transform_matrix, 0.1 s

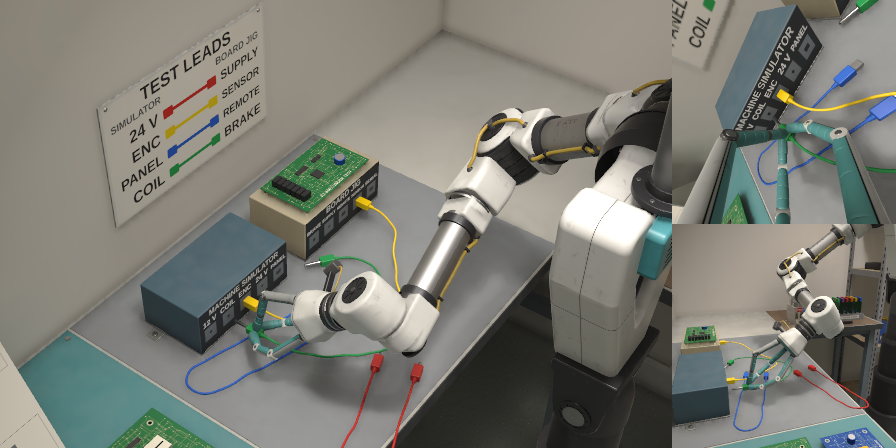R 559 44 49, 76 0 -65, -65 0 -76, 4, tips 0 0 195, 11 4 199, -12 4 199. Base. Camera -284 1001 1407, 44 -61 -66, -81 -59 1
matrix: 0.005 -0.655 0.756 0.559 -1.000 -0.005 0.002 0.044 0.002 -0.756 -0.655 0.049; gripper: 0.004; thumb: 0.000 0.000 0.195; index: 0.011 0.004 0.199; middle: -0.012 0.004 0.199
base: 0.000 0.000 0.000

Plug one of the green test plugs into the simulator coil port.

matrix: -0.004 -0.655 0.755 0.563 -1.000 0.002 -0.004 0.045 0.001 -0.755 -0.655 0.048; gripper: 0.020; thumb: 0.000 0.011 0.191; index: -0.018 -0.007 0.185; middle: 0.016 -0.009 0.186
